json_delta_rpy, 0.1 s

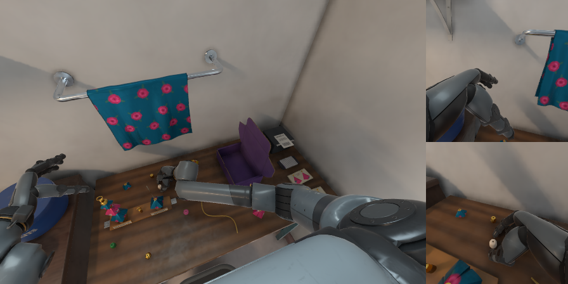R 539 72 793, -14 52 -84, 99 5 -13, 16, tips 17 23 123, 25 67 124, 6 44 73, -13 40 65. L 489 267 1075, 57 -54 -62, -81 -48 -32, 96, tips 17 13 122, 29 -106 123, 6 -107 125, -18 -107 121. Base. Camera 124 -26 1492, 62 -22 -75, -33 -94 0

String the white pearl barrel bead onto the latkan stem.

{"right": {"grip": 0.10, "thumb": {"thumb_x": -0.3, "thumb_y": -3.9, "thumb_z": 0.7}, "index": {"index_x": 0.7, "index_y": 6.0, "index_z": 1.2}, "ring": {"ring_x": 0.0, "ring_y": 0.0, "ring_z": 1.7}}}
